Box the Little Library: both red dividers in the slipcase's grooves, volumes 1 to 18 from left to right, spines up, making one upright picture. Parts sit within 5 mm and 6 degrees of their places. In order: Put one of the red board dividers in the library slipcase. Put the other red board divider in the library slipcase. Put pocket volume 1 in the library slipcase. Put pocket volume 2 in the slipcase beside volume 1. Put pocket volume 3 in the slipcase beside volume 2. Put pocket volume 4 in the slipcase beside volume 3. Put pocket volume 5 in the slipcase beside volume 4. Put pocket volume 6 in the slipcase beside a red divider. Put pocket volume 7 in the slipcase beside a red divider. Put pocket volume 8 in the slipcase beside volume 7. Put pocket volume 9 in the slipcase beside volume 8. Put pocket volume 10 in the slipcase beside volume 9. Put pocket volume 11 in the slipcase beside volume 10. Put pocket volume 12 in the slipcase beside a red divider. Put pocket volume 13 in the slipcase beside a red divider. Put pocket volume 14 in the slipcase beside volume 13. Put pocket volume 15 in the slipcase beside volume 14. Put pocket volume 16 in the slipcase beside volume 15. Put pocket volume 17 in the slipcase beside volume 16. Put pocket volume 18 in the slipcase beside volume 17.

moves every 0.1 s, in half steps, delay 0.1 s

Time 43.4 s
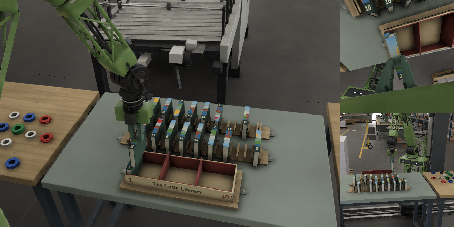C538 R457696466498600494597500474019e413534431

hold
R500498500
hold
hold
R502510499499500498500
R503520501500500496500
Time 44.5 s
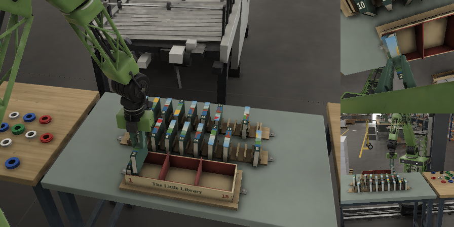C538 R457705466500600493597498475019e417538436

R498526496506500499500
R495530496508500498500
R495536498508500498500
R495532498
R497526499502500499500
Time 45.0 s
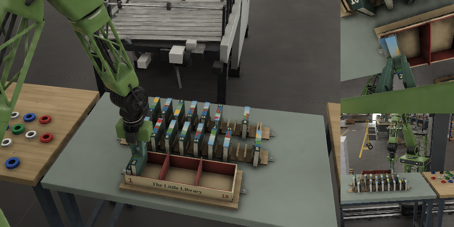C538 R456714466502600499597498474019e423542439

R498518501
R500512500
hold
R500500500
hold
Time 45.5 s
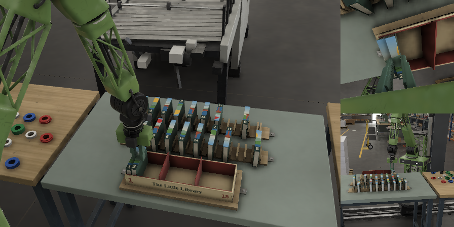C538 R456718466502600499597498474019e426545442

hold
R500498500500500500510
R500498500500500500506
R500498500
hold
hold
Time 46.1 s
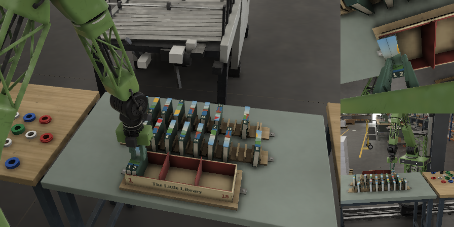C538 R456717466502600499597498474025e425545441

R500498500
R500486500
R502474504500502500518
R508474519500512500500
R517482536500528500500
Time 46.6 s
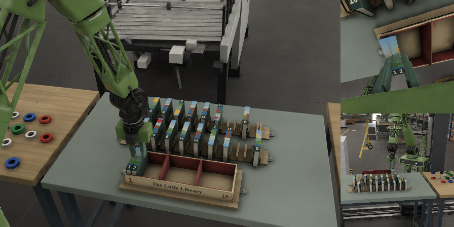C538 R456714466502600500596498474027e423543440

R526492552500548500500
R531498563501566502500
R532502564501574502500
R529502559500576500500
R528500556500576500500
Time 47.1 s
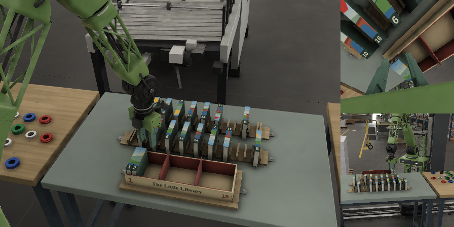C538 R464712482501600499567499426043e424546445

R527502554502576499500
R526502552502576499500
R525500550500578500500
R525502550500578500500
R524500549502576499500
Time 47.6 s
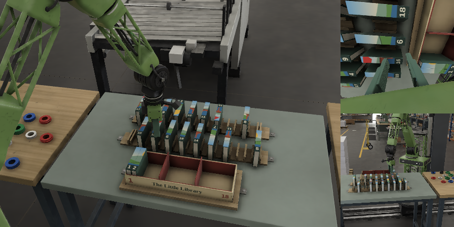C538 R472712497500600498498498400043e427552453

R523500547502576499500
R524502549502576499500
R524502549500576500500
R525500550500578500500
R526502552500578500500
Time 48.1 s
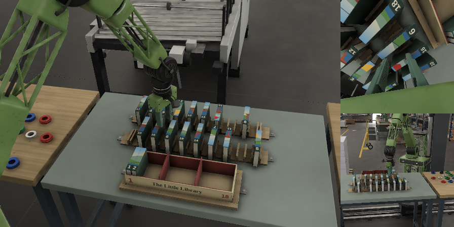C538 R478712510499600499431499427043e429557459

R527502554501576497500
R528502557501576497500
R530502561502578499500
R531500563500574500500
R531500563500564500500
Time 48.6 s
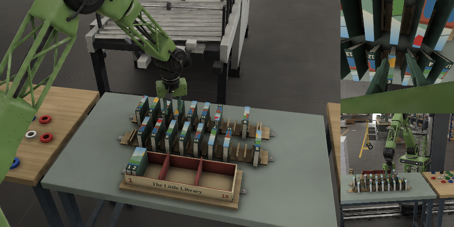C538 R486713525500600500401500486043e432565467

R526502552502548499500
R518502533501528497500
R509500518499514498500
hold
hold
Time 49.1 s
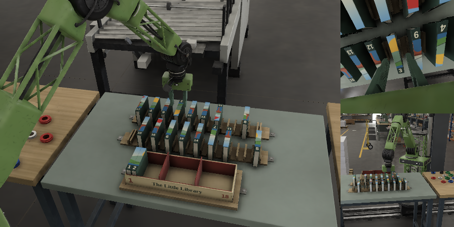C538 R492713536500600499403500526043e435572473

hold
hold
R500510500
R500520500
R502524499
R501518497500500500467
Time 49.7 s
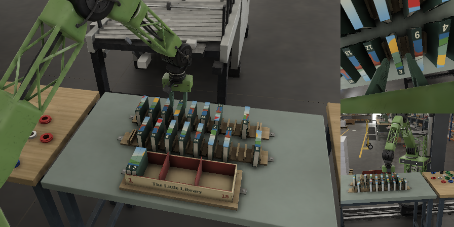C538 R492715536500600500403500525043e435573474

R499512498
R500506500
hold
hold
hold
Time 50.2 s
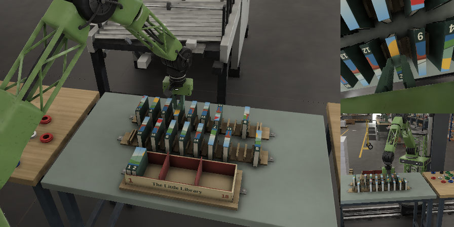C538 R492718536500600500403500525019e436574474

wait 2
R500498500
R500488500
R500472500
R500446500
R500424500
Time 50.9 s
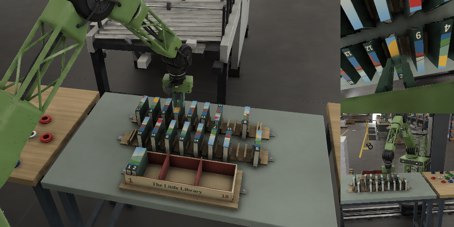C538 R492714536500600500403500525019e436573473

R500410500500492500500
R500410500500484500500
R500432500501474502500
R500456500501464502500
R500480500500452500500
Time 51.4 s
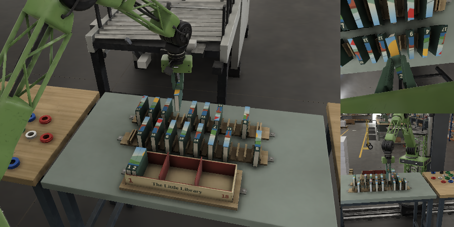C538 R492693536500600500400500510019e429562466

R498494501500442500500
R500500500500432500500
R500502500500426500500
R500500500500424500500
R501500502500422500500
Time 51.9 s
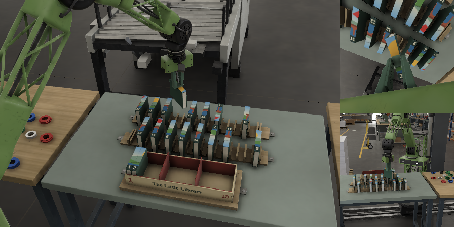C538 R492691536500600500414500450019e429561465

R500500500500422500500
R499498498500424500500
R500498500500424500500
R500500500500422500500
R500500500500422500500
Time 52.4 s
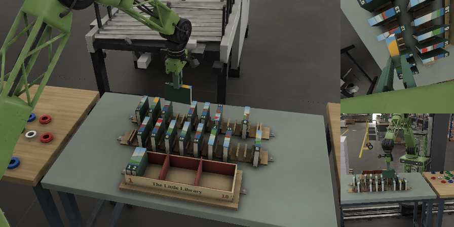C538 R492691536500600500471500404019e429561465

R500500500500428500500
R500500500500434500500
R494500489500446500500
R489498476500456500500
R481496451499462503500
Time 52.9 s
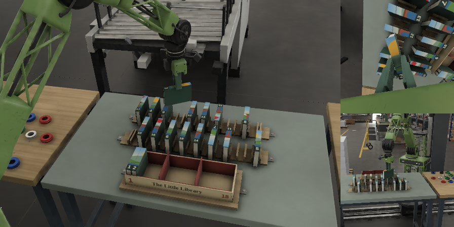C538 R491691534500600500532500405019e428561465

R470498427499464503500
R463498411499464503500
R460498404497462504500
R460500404496462502500
R460498404496464502500
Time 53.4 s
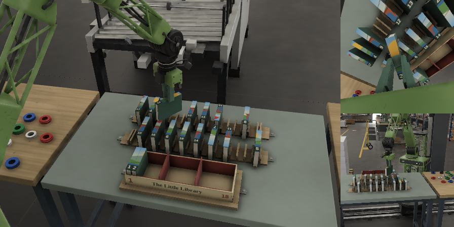C538 R482691513498600499564500423019e424551454

R461498403496464502500
R461500403496462502500
R460498404496462502500
R461498403496464502500
R462498404496466502500
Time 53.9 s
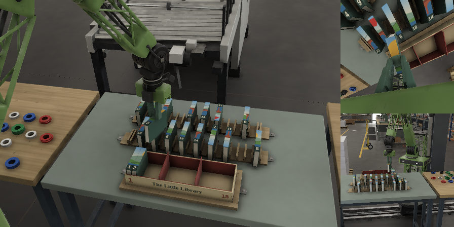C538 R470691486498600496587500451019e417540440

R463498409496468502500
R469510426496474502500
R478522446496482502500
R488528470498490501500
R495524487
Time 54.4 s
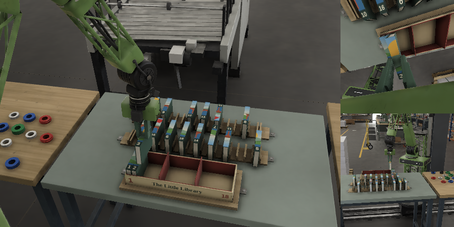C538 R462694466498600493597500474019e414534430

R499514498
hold
R500498500
hold
R500500500
hold
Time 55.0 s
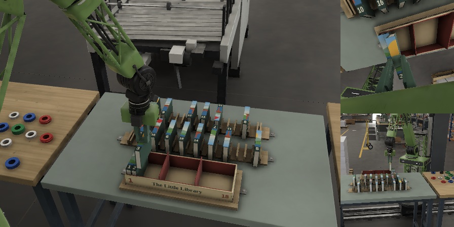C538 R461697465498600493597500474019e416535430

hold
R501510502
R501520502
R501528502
R500528500
R502528504
R500526504
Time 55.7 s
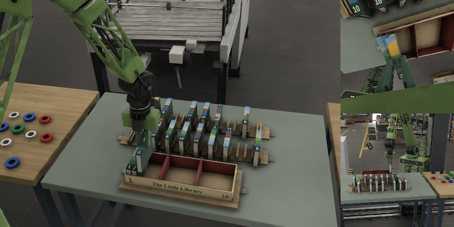C538 R462703465498600493597500474019e419538434

R498526501504500498500
R498528496508500498500
R495530496508500498500
R494534497506500499500
R496532500504500500500
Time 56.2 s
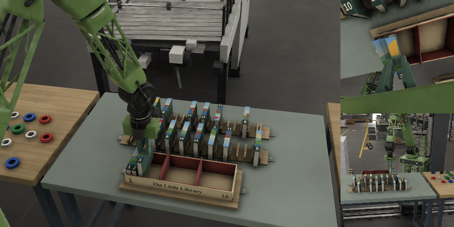C538 R461711465499600498597500474019e424542437

R497528499
R497520499502500499500
R498510501
R500504500
hold
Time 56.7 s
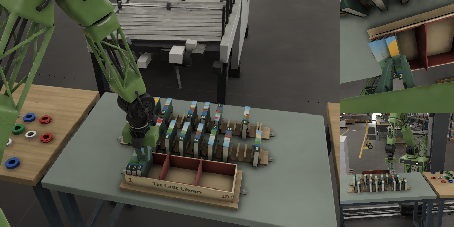C538 R460717465500600500597500474019e428546440

hold
hold
R500498500500500500510
R500498500500500500506
R500498500
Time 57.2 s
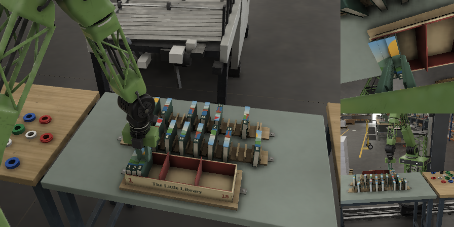C538 R460718465500600500597500474021e429546440

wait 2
R500498500
R500484500
R500472504500500500518
R502474524
R501484549
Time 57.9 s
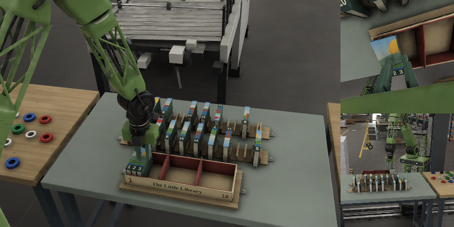C538 R461714465500600500597500474025e426544438

R503494578
R506498596
R507502607
R506502608
R506502608
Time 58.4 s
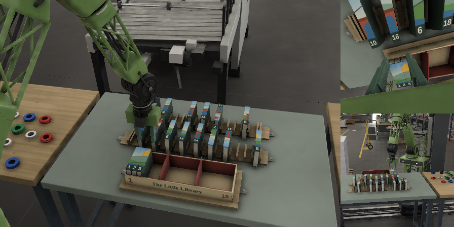C538 R462712487500600500597500474043e423547449

R507502610
R506502608
R507502610
R508502609
R507502605
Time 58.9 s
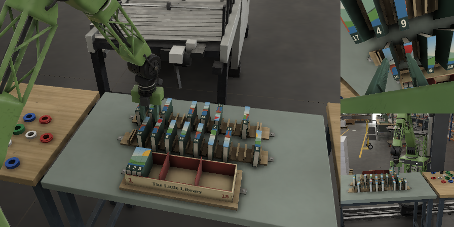C538 R464712518500600500597500474043e421556465

R505502595
R504502580
R503502557
R503500535
hold
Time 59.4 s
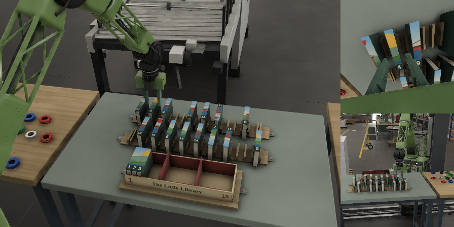C538 R466713542500600500597500474043e420565477

R501500502
R500500500
hold
hold
hold
R500510500
